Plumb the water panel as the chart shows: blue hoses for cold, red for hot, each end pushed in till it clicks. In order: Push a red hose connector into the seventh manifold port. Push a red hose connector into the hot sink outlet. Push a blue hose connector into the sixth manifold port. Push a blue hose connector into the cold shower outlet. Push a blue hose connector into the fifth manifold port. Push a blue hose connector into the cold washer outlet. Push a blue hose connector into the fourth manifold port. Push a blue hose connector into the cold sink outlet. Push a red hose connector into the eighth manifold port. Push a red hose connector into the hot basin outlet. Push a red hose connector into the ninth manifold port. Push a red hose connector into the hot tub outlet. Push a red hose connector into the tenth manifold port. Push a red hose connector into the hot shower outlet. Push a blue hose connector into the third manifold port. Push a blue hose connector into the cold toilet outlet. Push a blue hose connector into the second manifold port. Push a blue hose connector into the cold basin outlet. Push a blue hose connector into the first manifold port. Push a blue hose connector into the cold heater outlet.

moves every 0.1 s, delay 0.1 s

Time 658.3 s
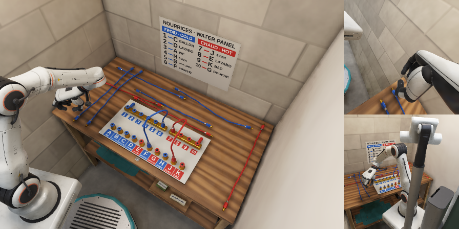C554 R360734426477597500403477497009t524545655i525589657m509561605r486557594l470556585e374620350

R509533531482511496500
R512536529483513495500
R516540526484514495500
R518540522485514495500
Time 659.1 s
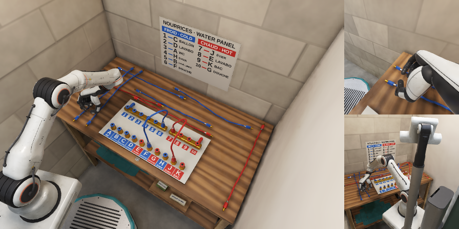C554 R370767445481589458407498538009t524545655i525589657m509561605r486557594l470556585e385654383

R503512496
R501507495501501499500
R500502497
hold
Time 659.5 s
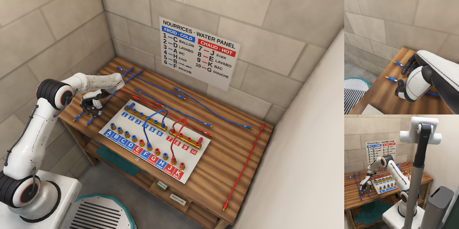C554 R371772444480588457409500542009t524545655i525589657m509561605r486557594l470556585e386657384

hold
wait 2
R500499498
hold
hold
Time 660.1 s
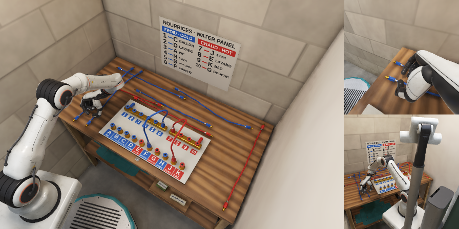C554 R371772444481588457409500542009t524545655i525589657m509561605r486557594l470556585e386656384

hold
R499501497
R497504493499500501500
R495508489498500501500
R495511488498500501500
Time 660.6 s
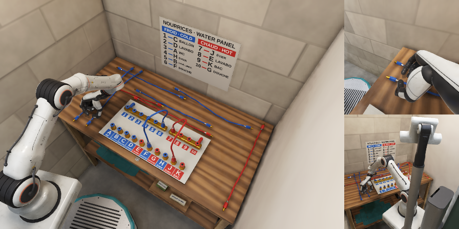C554 R371773443480588457409500542009t524545655i525589657m509561605r486557594l470556585e386656384

R495512488
R496511490
R497508493
R499505496
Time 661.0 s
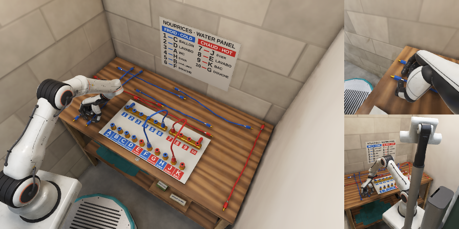C554 R369778438479587455409500542009t524545655i525589657m509561605r486557594l470556585e386657384

R500502498500500500500
hold
hold
Rt500502500i500497500
R501500500501501500500t500505500i501495500
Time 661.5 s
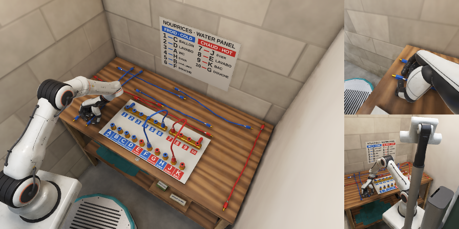C554 R368780437479587455409500542009t524545655i525589657m509561605r486557594l470556585e386658385

Ri501494500
Rt500503500i501494500
Rt500502500i500494500
Rt500502500i500494500
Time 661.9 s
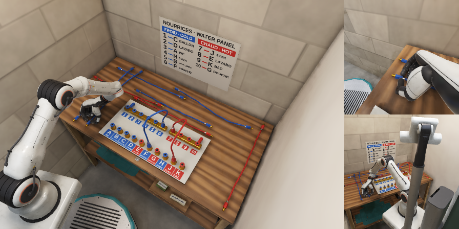C554 R369780437479587456409500543001t524550655i526582657m509561605r486557594l470556585e387657384

Rt501502499i501496498
Rt502511494i503488492m500500496r500500497l500500497
Rt503519489i504481487m500499495r500500496l501500496
Rt503523487i504479486m500500495r500500496
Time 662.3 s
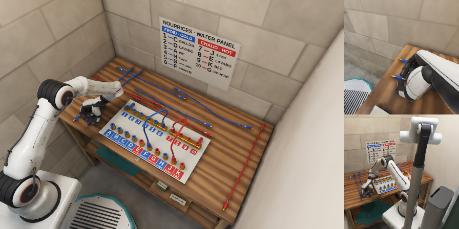C554 R369780437479587456409500543000t524549655i527580657m509561603r486557592l470556583e387657384

Rt504525487i504478487m500500495r500500496l501501496
R500496499m500500495r500500496
R500491498501499500500i505478486m500500496r500501496l501501497
R500485496503497500500t504525486m500500496r500501496l500501497
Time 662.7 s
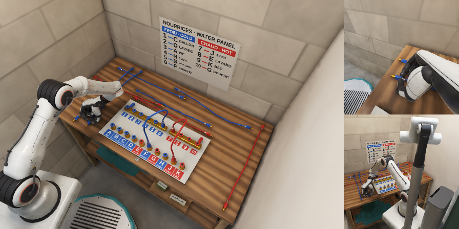C554 R369779437479587456409500542000t524549656i526580657m509561596r486557587l470557578e386657384

R501479493507496500500m500500496r500501496l500501497
R505473488513492500500
R510470482519488500500m500501497r499501497l500501497
R516469477525486499500
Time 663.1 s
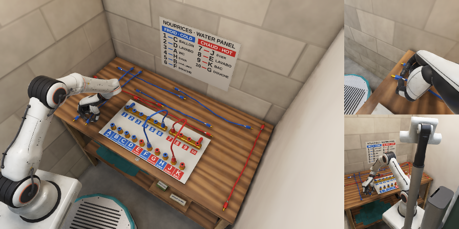C554 R370770434483593468406494533000t524550656i526580657m509561592r486558583l470558575e385648379

R523472475528486498500m500502498r499502498l500501498
R531475475528490497500
R535479477527497497500
R538483480526505498500r500502499
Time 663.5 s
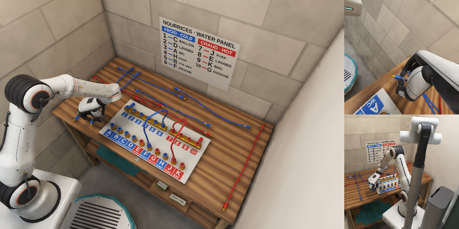C554 R382759426489599508402488513001t524550655i526580657m509563589r486560580l469559573e385629361

R539487482525513500500
R539490485523520500500
R540492488521525499500
R541493491519527496500
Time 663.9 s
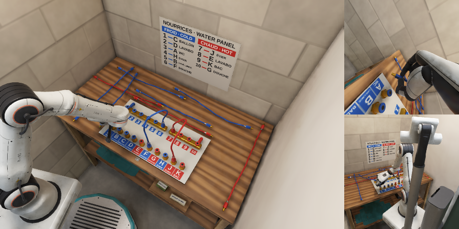C554 R400753422496589546407480530000t524551655i526579657m509563589r486561580l469559572e389621343

R543494493518527491500
R546495495516527486500
R548496498513526482500
R549498501509523479500
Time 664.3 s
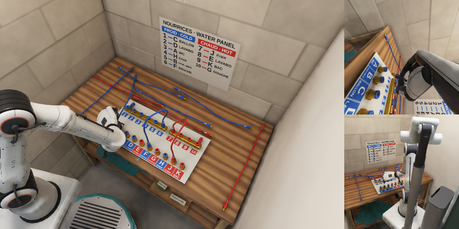C554 R422750421530572563423480560000t524551655i526579657m509563589r486561580l469559572e389618333

R548499504505521477500
R547499508501519476500
R547499511498519477500
R543499515498520483500
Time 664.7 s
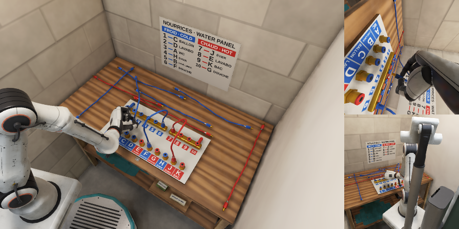C554 R446748422569551551441499581000t524551655i526579657m509563589r486561580l469559572e389618335

R539499518500521490500
R533500520502522497500
R528502520505521502500
R521504517505517504500
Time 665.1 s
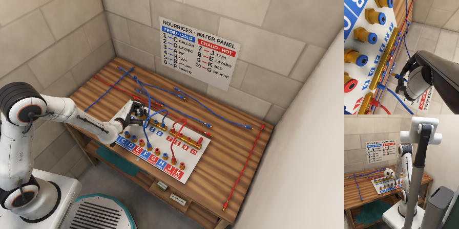C554 R464749428586544526470503595000t524551655i526579657m509563589r486561580l469559572e390622345

R515506513505511504500
R509506508504506502500
R504505505
hold
